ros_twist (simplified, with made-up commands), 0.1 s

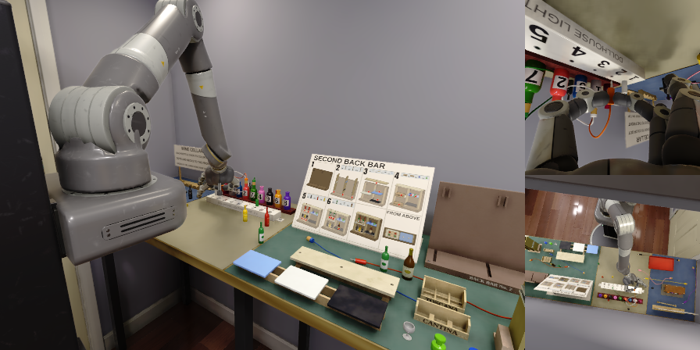R 606 361 933, 49 52 -70, -72 70 2, 5, tips 0 -17 159, 30 94 176, 0 11 160, -30 95 176. Base. Camera -106 -501 1275, 73 64 -25, 66 -75 1

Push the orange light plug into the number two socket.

twist: {linear: {x: 0.018, y: 0.017, z: -0.011}, angular: {x: 0.04, y: -0.03, z: -0.01}}
gripper: {position: 0.000}
thumb: {thumb_x: 0.000, thumb_y: 0.000, thumb_z: 0.000}
index: {index_x: 0.000, index_y: 0.000, index_z: 0.000}
middle: {middle_x: 0.000, middle_y: 0.000, middle_z: 0.000}
ring: {ring_x: 0.000, ring_y: 0.000, ring_z: 0.000}
cmd_vel: {linear: {x: 0.000, y: 0.000}, angular: {z: 0.00}}
